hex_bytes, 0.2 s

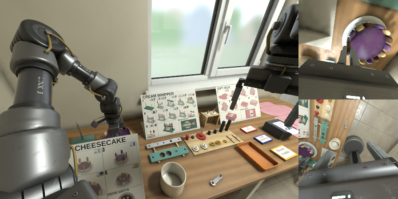R 306 189 275, 0 100 0, 77 0 -64, 110. L -173 482 456, 0 100 0, -29 0 96, 11. Base. Camera 1357, 0 47 88, 100 0 0

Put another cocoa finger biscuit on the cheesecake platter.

80080080080080080000080580393C800800800E9A800800800
